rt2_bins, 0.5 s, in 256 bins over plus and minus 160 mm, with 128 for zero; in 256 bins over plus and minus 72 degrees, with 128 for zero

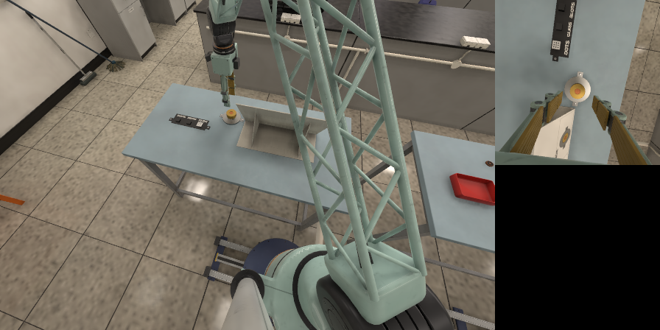R 750 525 980, 0 0 -100, 100 3 0, 80. Base. Camera 42 228 1629, 46 13 -88, 27 -96 0

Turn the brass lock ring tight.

1 128 128 128 128 128 128 139 128 128 128
